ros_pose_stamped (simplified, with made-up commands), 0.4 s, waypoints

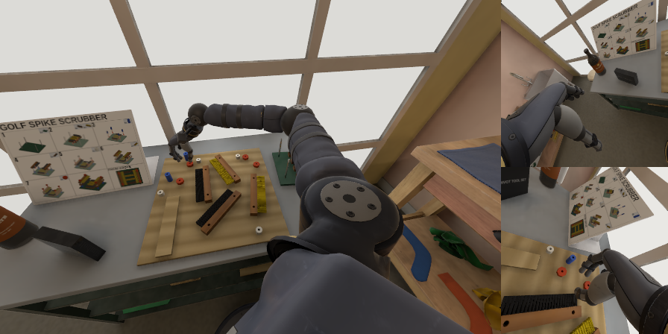R 631 -311 142, 0 0 -100, 90 43 0, 30, tips 15 24 125, 24 69 125, 7 69 125, -10 40 66, -22 39 60. L 401 303 462, 0 0 -100, -100 0 0, 96, tips 15 12 123, 21 -106 124, 4 -106 125, -13 -107 122, -28 -104 102. Base. Head -52 44. Camera 100 -65 603, 44 -57 -70, -79 -61 0
right_pose: {position: {x: 0.6309, y: -0.3111, z: 0.1421}, orientation: {x: -0.532, y: -0.847, z: 0.000, w: 0.002}}
right_gripper: {position: 0.0301}
right_thumb: {thumb_x: 0.0150, thumb_y: 0.0239, thumb_z: 0.1246}
right_index: {index_x: 0.0241, index_y: 0.0690, index_z: 0.1250}
right_middle: {middle_x: 0.0066, middle_y: 0.0691, middle_z: 0.1251}
right_ring: {ring_x: -0.0099, ring_y: 0.0398, ring_z: 0.0659}
right_little: {little_x: -0.0215, little_y: 0.0393, little_z: 0.0598}
left_pose: {position: {x: 0.4006, y: 0.3031, z: 0.4619}, orientation: {x: -0.708, y: 0.707, z: 0.000, w: 0.000}}
left_gripper: {position: 0.0960}
left_thumb: {thumb_x: 0.0150, thumb_y: 0.0120, thumb_z: 0.1231}
left_index: {index_x: 0.0211, index_y: -0.1056, index_z: 0.1242}
left_middle: {middle_x: 0.0040, middle_y: -0.1062, middle_z: 0.1253}
left_ring: {ring_x: -0.0126, ring_y: -0.1069, ring_z: 0.1215}
left_little: {little_x: -0.0282, little_y: -0.1044, little_z: 0.1022}
base: {forward: 0.0000, left: 0.0000, turn_left: 0.000}
head: {pan: -0.913, tilt: 0.775}

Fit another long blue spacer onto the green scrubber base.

right_pose: {position: {x: 0.7009, y: -0.2530, z: 0.1144}, orientation: {x: -0.550, y: -0.835, z: -0.002, w: -0.001}}
right_gripper: {position: 0.0303}
right_thumb: {thumb_x: 0.0152, thumb_y: 0.0242, thumb_z: 0.1247}
right_index: {index_x: 0.0240, index_y: 0.0691, index_z: 0.1250}
right_middle: {middle_x: 0.0066, middle_y: 0.0692, middle_z: 0.1251}
right_ring: {ring_x: -0.0099, ring_y: 0.0398, ring_z: 0.0656}
right_little: {little_x: -0.0211, little_y: 0.0393, little_z: 0.0590}
left_pose: {position: {x: 0.4007, y: 0.3034, z: 0.4617}, orientation: {x: -0.708, y: 0.707, z: 0.000, w: 0.000}}
